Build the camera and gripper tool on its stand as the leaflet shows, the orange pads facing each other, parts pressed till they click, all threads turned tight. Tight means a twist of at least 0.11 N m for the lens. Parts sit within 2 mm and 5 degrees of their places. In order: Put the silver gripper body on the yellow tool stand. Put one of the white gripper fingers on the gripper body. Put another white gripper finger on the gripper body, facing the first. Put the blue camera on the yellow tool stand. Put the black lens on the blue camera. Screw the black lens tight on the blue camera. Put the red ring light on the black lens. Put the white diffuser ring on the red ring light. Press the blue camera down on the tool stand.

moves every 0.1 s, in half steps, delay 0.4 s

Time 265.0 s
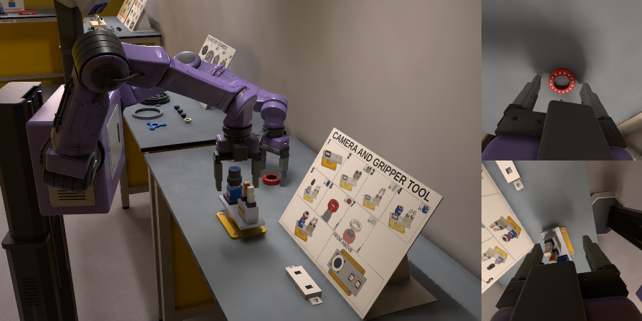C523 R499638527501600501403501476080e436550483 L526672623500600500571500430080e456596664

R502512438498478499500
R501508463498486501500
hold
hold
hold
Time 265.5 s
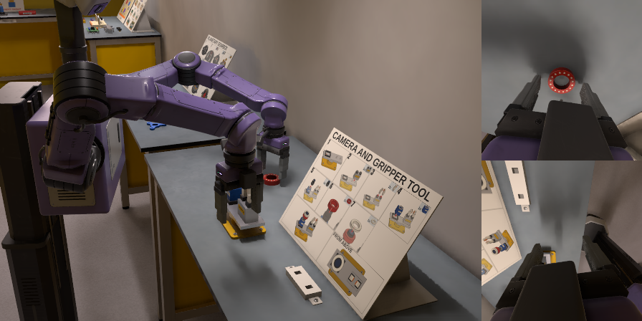C523 R501643502501600501416501446080e432559462 L526672623500600500571500430080e456596664

R500500500
hold
hold
L499514498
L499526498
L499534498
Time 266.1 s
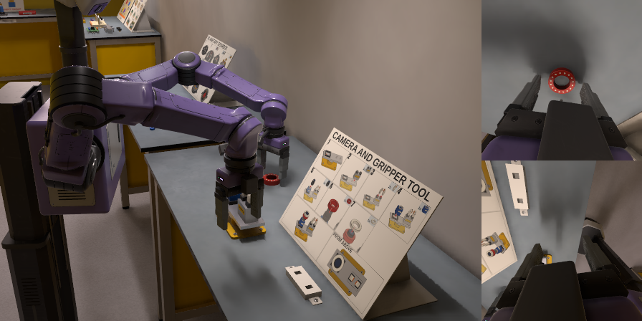C523 R501644499500600500418500443080e432561460 L526672623500600500571500430080e456596664

L499530498
L499518498
L498510499
hold
L500500500500498500460
L500500500500498500460
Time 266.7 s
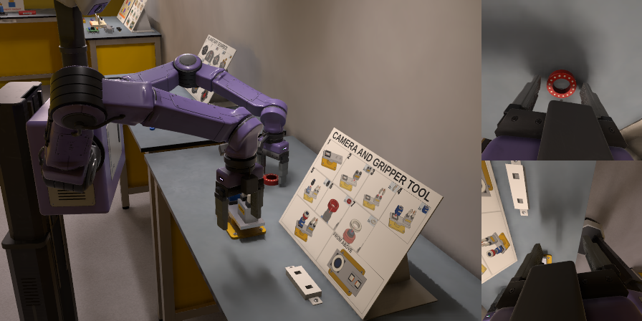C523 R501644499500600500418500443080e432561460 L526676622500600500571500430080e457598664

L500500500500500500460
L500500500500500500490
L500500500500500500490
L500500500500500500490
hold
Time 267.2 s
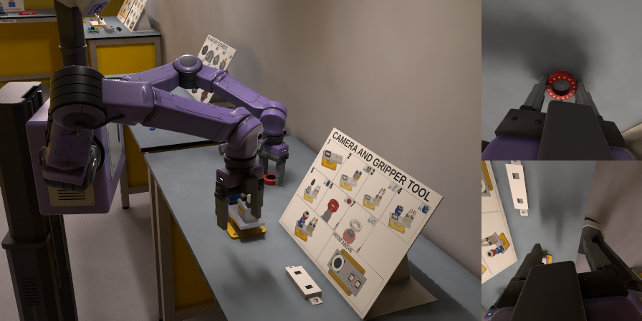C523 R501644499500600500418500443080e432561460 L526677622500600500572500430057e457599664

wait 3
L500492500
L500480500
L497456495
L493432489
L485404473
L477390458
L464388431
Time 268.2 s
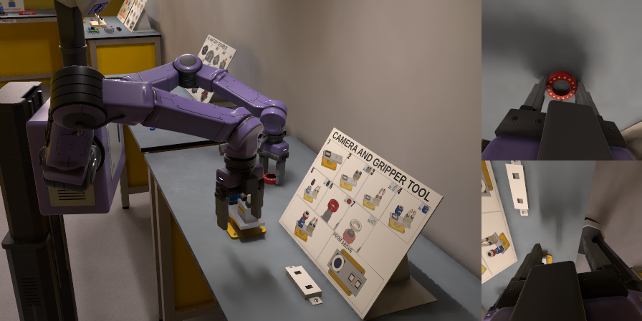C523 R501644499500600500418500443080e432561460 L526676622500600500572500430057e457598664

L454398411499500502500
L442414393
L439424383
L434434378
L435436376
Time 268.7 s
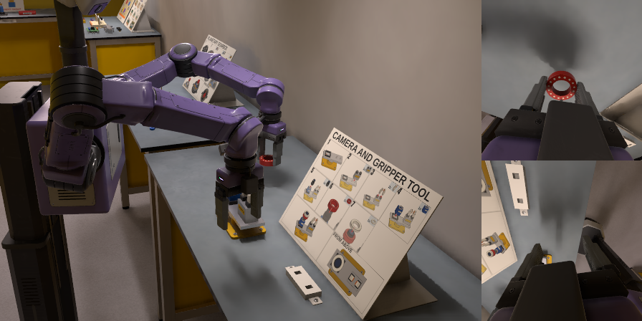C523 R501644499500600500418500443080e432561460 L521654612501600500572500430057e454587662

L434436378
L436442380
L441458390
L449480405
L462506430
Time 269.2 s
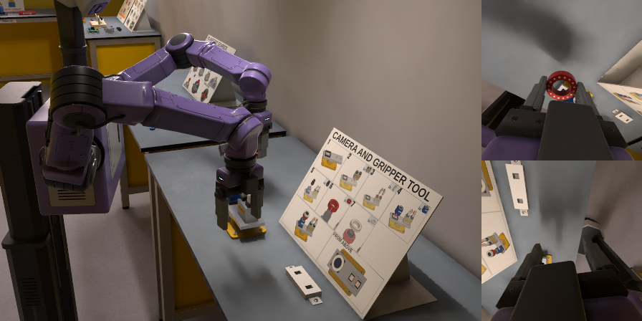C523 R501644499500600500418500443080e432561460 L508639587500600500572500430057e455578652

L476524453
L488530478
L497524491
hold
hold
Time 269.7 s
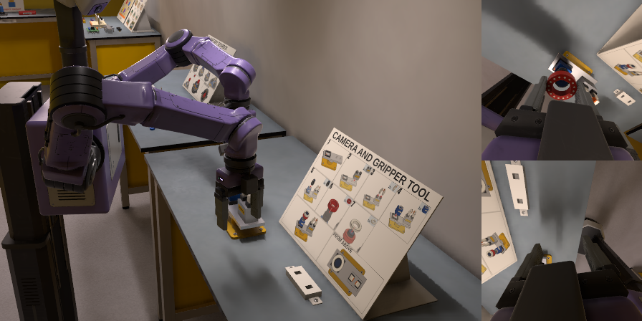C523 R501644499500600500418500443080e432561460 L498634569500600501572501430057e456575642

hold
hold
hold
hold
hold
L499506502
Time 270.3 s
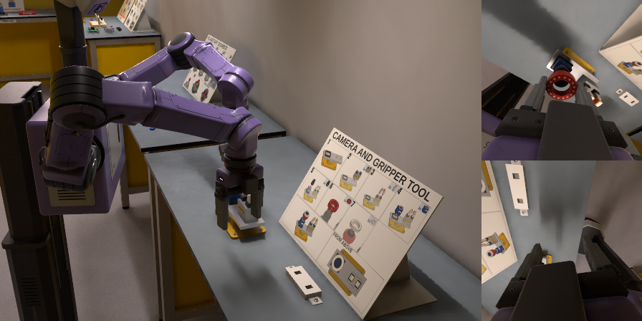C523 R501644499500600500418500443080e432561460 L497638567500600500572500430057e458577641

L499512504
L499516504500506500500
L499514502500514500500
L498512499500526500500
L498508499500536500500
L498508499500544500500
L500506500500544500500
L500506500500534500500
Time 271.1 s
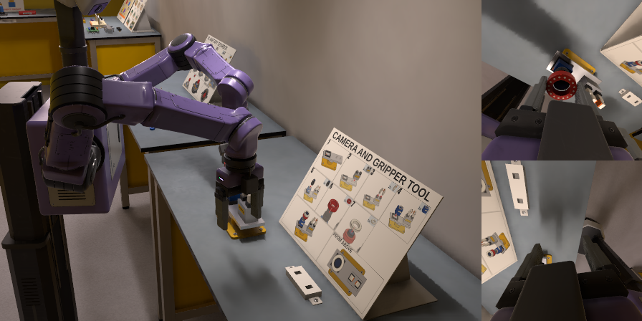C523 R501644499500600500418500443080e432561460 L497640567500600500568500427057e458578641

L500504500500520500500
hold
hold
hold
L500508500
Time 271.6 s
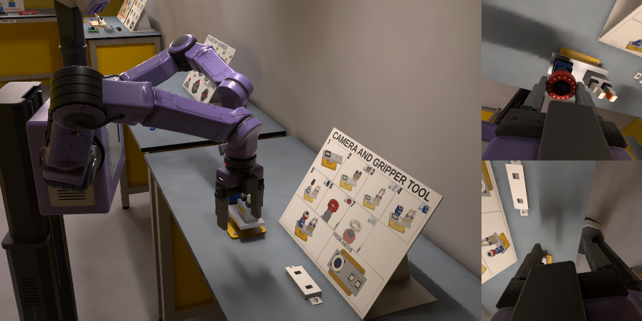C523 R501644499500600500418500443080e432561460 L497642567500600500544500410057e459579641

L500516500
L499528502
L499530502
L499532502
L499530502
L499528502
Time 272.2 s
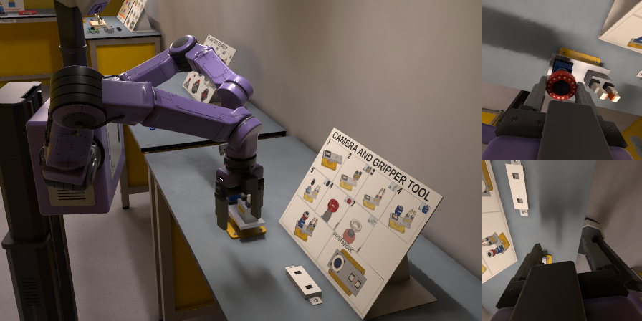C523 R501644499500600500418500443080e432561460 L497644567500600500544500410057e459580641

L499522502
L499512502
L499508502
L499506502
hold
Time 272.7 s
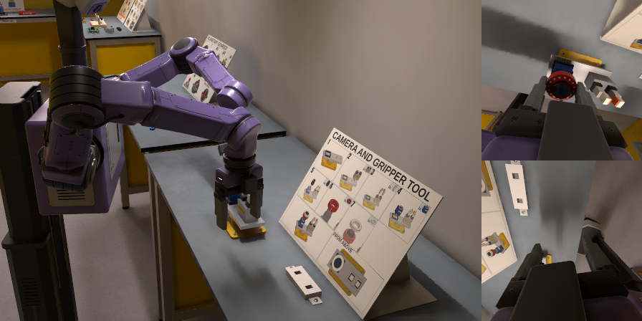C523 R500644499500600500418500443080e432561460 L497647567501600500544499410057e460581642

hold
L499504502
L499502502500500500514
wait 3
L500496500
L500482500
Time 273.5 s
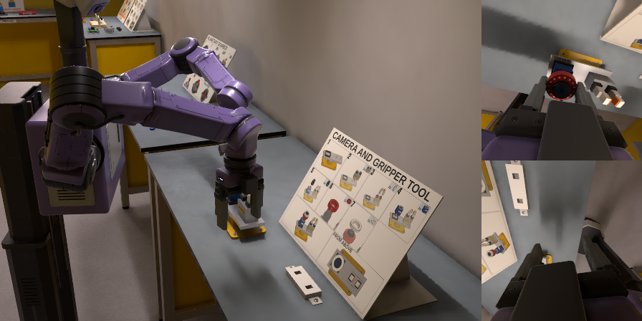C523 R501644499500600500418500443080e432561460 L497647567500600500544500410068e460581642

L499462502
L499430516500498500500
L499414539500494500509
L498440583500488500500
L497486620501482502500
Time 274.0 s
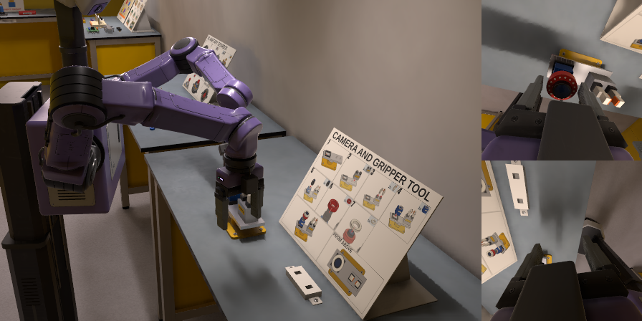C523 R501644499500600500418500443080e432561460 L497646567500600500544500410071e460581642

L497528649501478502500
L498544658501476502500
L498550658500476500500
L495550657500476500500
L495550657502478501500
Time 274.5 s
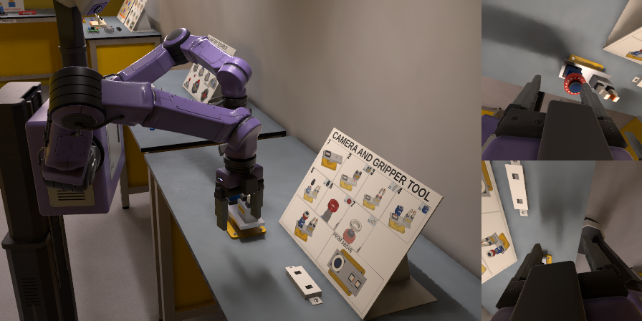C523 R501644498500600500418500443080e432561460 L497635581500600500550500413080e454576651

L496550658502478501500
L496550658502476501500
L496550658502476501500
L496550658502476501500
L496550658502476501500
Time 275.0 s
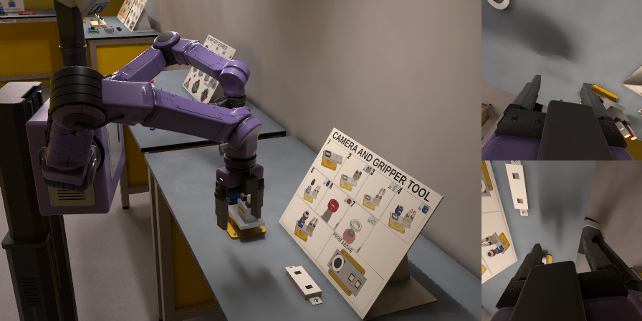C523 R501644499500600500418500443080e432561460 L496645614500600499564499423080e441582675

L497552656502476501500
L497556648502478501500
L498568618502482501500
L498576583502488501500
L499568546
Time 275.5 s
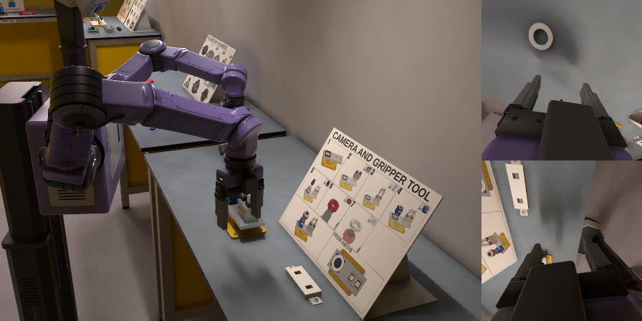C523 R501644499500600500418500443080e432561460 L496655647501600499576499435080e425591690

L498552520
L500528506
hold
hold
hold
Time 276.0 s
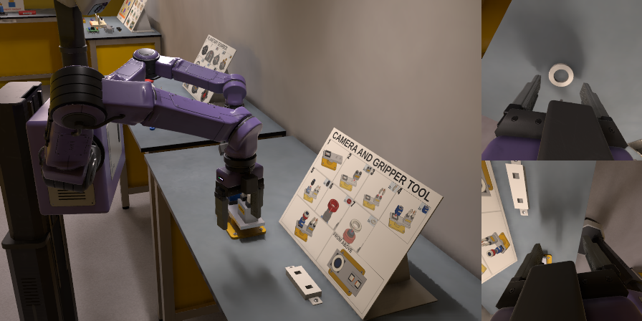C523 R501644499500600500418500443080e432561460 L495669667500600499582499443080e417600695

hold
L500516500
L498530499
L498538499
L501534498
L501522498
hold
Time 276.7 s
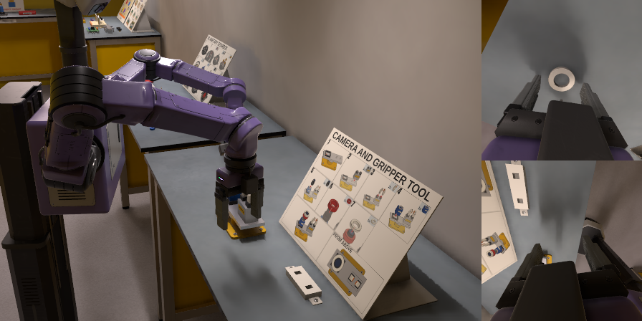C523 R501644499500600500418500443080e432561460 L495672668500600500582500443080e417600695

hold
L498500499500500500460
L500500500500500500460
L500500500500500500460
L500500500500500500490
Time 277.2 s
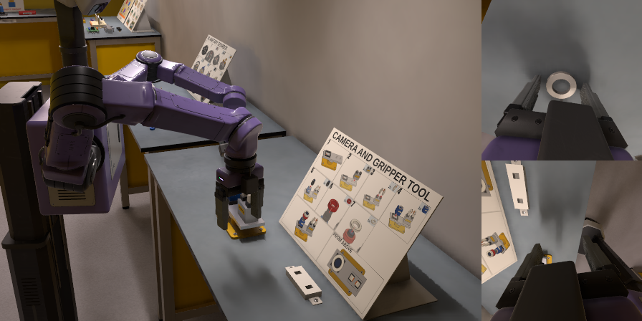C523 R501644499500600500418500443080e432561460 L495678667500600500582500443080e419602695

L500500500500500500490
L500500500500500500490
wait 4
L500492500
L501480498
L500456487
L500436473
L501422442
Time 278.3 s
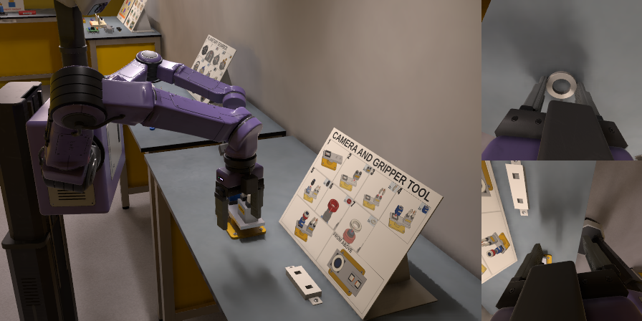C523 R501644499500600500418500443080e432561460 L495678667500600500583500444057e419602695

L501418413
L502424382
L503432365
L502440354
L501444350e571458446
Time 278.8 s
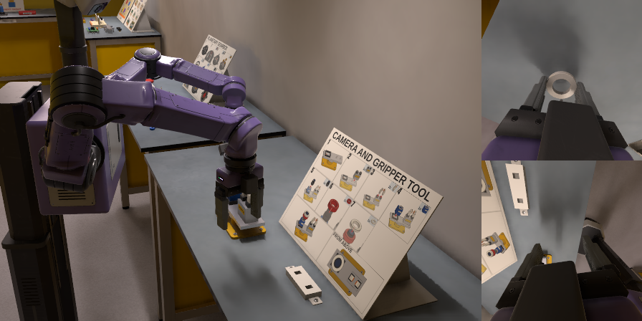C523 R501644499500600500418500443080e432561460 L495667662501600500583499444057e418599694

L502446348e572460440
L504444349e573462432
L504444349
L504444349
L502446348
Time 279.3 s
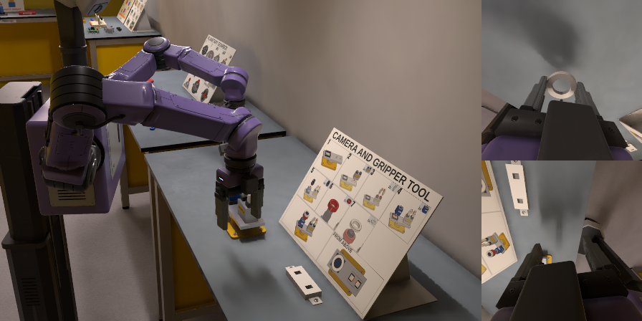C523 R501644499500600500418500443080e432561460 L496652630500600501583500444057e433587684

L502444348
L502444348
L503448352
L504464363
L502484382
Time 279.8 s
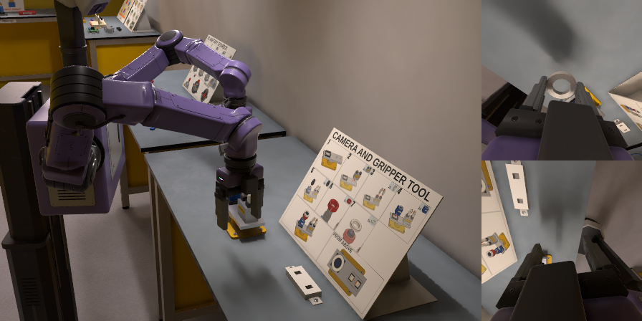C523 R501644499500600500418500443080e432561460 L496642601500600501583501444057e444580670

L502510411
L503528442
L502532471
L503524489
L501514498
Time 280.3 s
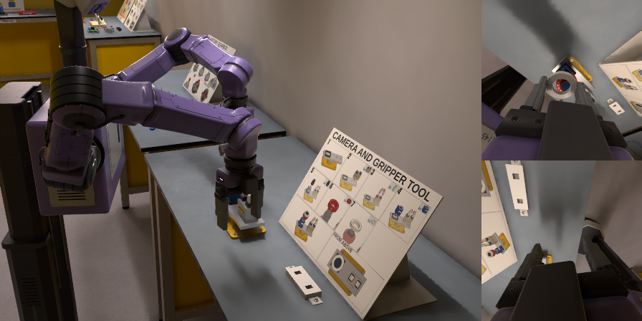C523 R501644499500600500418500443080e432561460 L497633572500600501582501443057e454575647

hold
hold
hold
hold
hold
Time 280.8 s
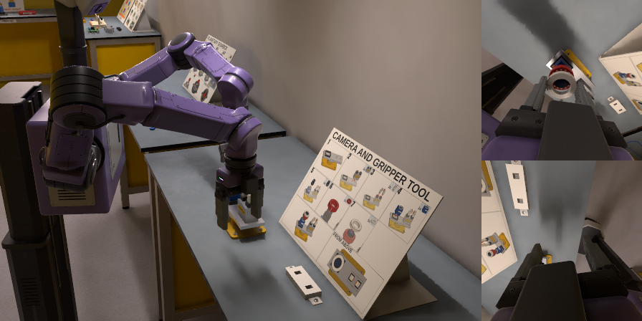C523 R501644499500600500418500443080e432561460 L497639567500600500582500443057e458577641

hold
L501504498
L499510498
L499514498500506500500
L498516499500512500500
L500512500500526500500
L499510502500536500500
L500506500500544500500
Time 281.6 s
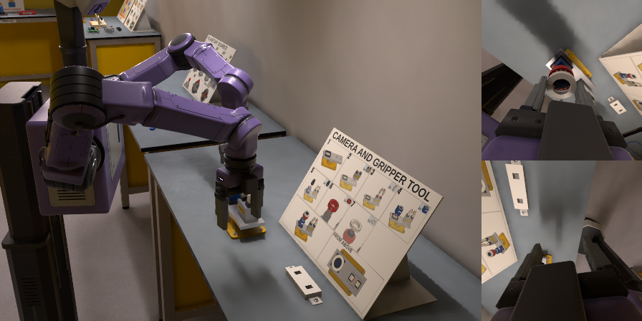C523 R501644499500600500418500443080e432561460 L497640567500600500582500443057e458578641

L500508500500544500500
L500512500500534500500
L502516501500520500500
L502516501
hold
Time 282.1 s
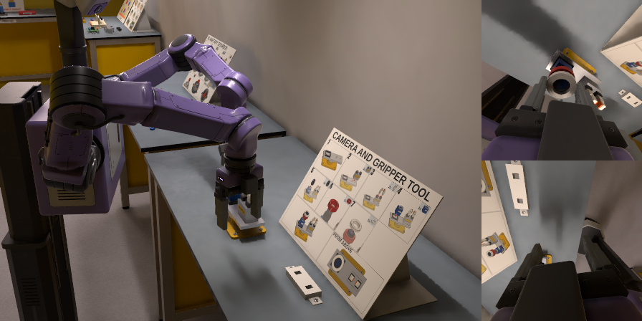C523 R501644499500600500418500443080e432561460 L497641567500600500568500427057e458578641

L502510501
hold
hold
L500508500
L500514500
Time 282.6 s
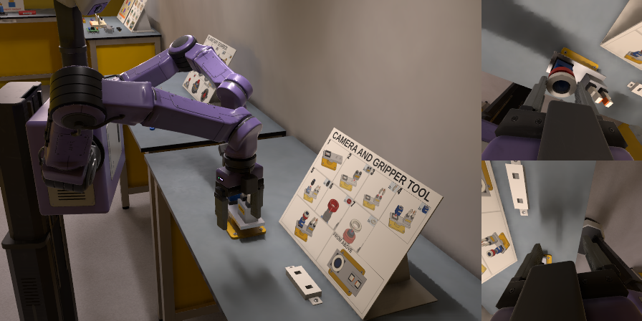C523 R501644499500600500418500443080e432561460 L497643567500600500559500419057e459579641

L500518500
L500520500
hold
hold
L500510500
